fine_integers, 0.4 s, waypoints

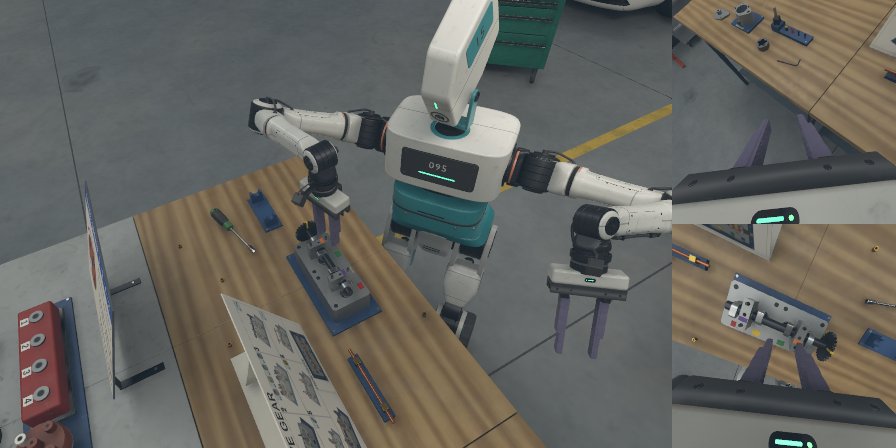R 396 -205 166, 0 0 -100, -35 -94 0, 42. L 484 399 193, 54 19 -82, 21 -97 -10, 50. Base. Camera 1046 186 1025, -59 -33 -73, -44 90 -5
39639,-20454,16554,-30899,5569,3,4217,48449,39885,19254,-28486,-2545,-8675,4986,0,0,0

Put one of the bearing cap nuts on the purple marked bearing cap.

40156,-13518,16837,-31283,-2327,124,4217,48473,39903,19231,-28496,-2543,-8672,4986,0,-4,-2
